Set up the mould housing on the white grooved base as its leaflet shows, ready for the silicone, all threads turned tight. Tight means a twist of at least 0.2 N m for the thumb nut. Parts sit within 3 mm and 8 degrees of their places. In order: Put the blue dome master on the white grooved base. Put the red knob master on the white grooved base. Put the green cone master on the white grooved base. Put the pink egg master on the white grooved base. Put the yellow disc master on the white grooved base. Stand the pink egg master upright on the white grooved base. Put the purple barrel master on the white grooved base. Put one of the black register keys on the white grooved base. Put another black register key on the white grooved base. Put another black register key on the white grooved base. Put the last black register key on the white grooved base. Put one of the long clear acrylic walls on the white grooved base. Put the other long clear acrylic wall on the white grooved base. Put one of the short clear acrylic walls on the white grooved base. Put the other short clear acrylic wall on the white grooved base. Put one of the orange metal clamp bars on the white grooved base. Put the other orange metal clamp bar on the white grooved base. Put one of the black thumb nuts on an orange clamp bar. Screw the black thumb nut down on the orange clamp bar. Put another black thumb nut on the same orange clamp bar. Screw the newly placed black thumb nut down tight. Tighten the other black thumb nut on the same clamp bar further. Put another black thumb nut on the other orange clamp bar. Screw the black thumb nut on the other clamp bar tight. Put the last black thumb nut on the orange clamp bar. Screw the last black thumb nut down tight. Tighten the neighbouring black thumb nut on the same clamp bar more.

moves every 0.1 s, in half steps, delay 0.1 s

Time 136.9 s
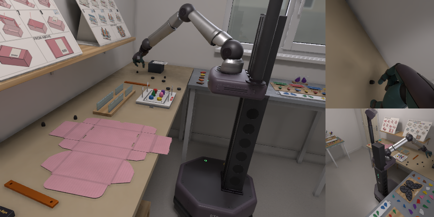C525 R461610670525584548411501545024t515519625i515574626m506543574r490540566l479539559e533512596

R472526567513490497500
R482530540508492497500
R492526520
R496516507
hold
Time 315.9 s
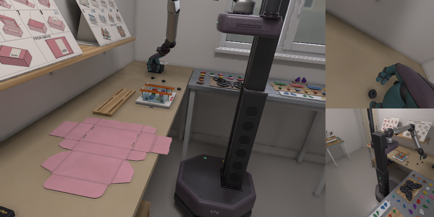C525 R488611648500600500414500550047t515516624i524577626m506578625r490541566l478539559e515484592

R500528518500482500500
R499520506
R501510503
hold
hold
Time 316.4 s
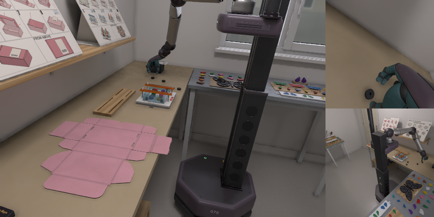C525 R487616653500600499408501539047t515516624i524577626m506578625r490541566l478539559e520491597

hold
hold
hold
R501498498
R499498497
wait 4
Re513490523
Re526478541
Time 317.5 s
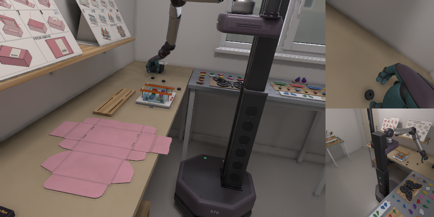C525 R487616653500600499408500539047t515516624i524577626m506578625r490541566l478539559e519491597

R503498499e536474556
Re541476558
R504498497500498500500e548476559
R501496498e546482554
Re536488539
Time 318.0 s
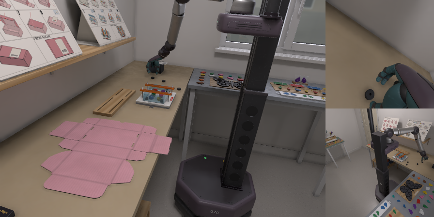C525 R487616652500600500408500539047t515516624i524577626m506578625r490541566l478539559e526486607

hold
hold
hold
R503500499t500501500i500498500m500499500
R502512496t500505500i500494500m500495500
R502526496
